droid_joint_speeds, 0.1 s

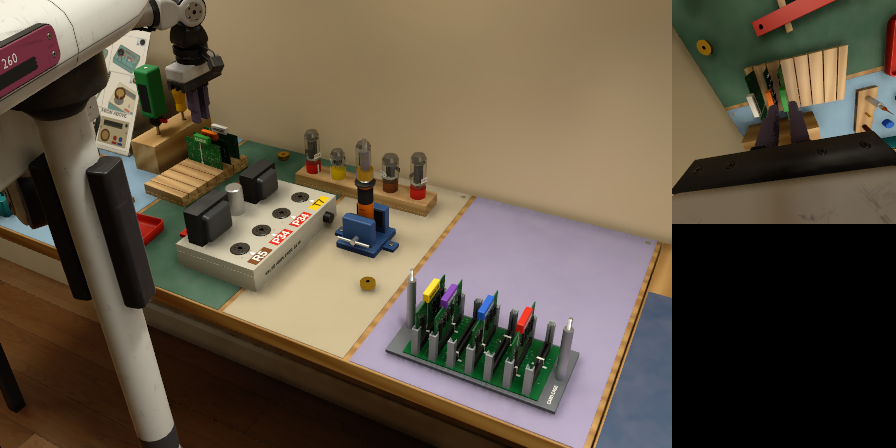R joints -50 103 98 84 77 83 75, 817 92 143, 1 1 -100, -96 29 0, 15. Torso joints 645. Base. Camera -398 -576 751, 80 25 -55, 27 -96 -4

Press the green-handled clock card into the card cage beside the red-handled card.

[-0.01, -0.02, 0.01, -0.02, 0.01, -0.01, 0.03, 0.87, 0.000, 0.000, 0.000, 0.00]
